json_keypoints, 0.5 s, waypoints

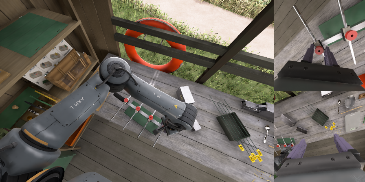R 538 -525 488, 1 1 -100, -10 -100 -1, 94. L 363 -95 124, 0 0 -100, 77 63 0, 36. Base. Camera 217 25 796, 40 18 -90, 40 -91 0
{"right": {"points": [536.3, -525.5, 607.6, 543.7, -468.0, 488.1, 532.4, -581.4, 487.1]}, "left": {"points": [362.5, -95.8, 243.6, 384.6, -77.6, 123.7, 341.1, -113.3, 123.5]}, "base": [0.0, 0.0, 0.000]}

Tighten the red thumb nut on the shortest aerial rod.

{"right": {"points": [536.3, -525.1, 607.5, 543.6, -467.6, 487.9, 532.3, -581.0, 487.0]}, "left": {"points": [362.5, -96.1, 244.2, 374.5, -81.7, 124.3, 351.1, -109.6, 124.2]}, "base": [0.6, 0.0, 0.000]}
